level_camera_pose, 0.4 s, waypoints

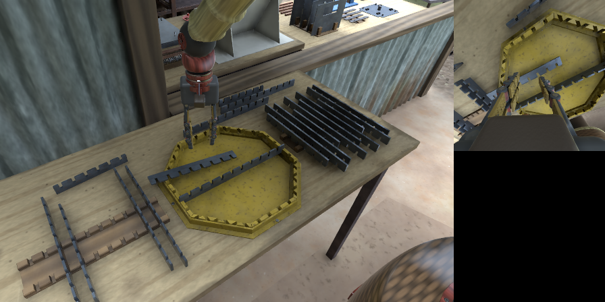R -54 557 629, 0 100 -7, 99 0 11, 46. Base. Camera 662, 2 69 72, 100 -3 0
R486639407500600493599500511046 B500500500

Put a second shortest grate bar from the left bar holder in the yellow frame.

R486639405496600492594501466046
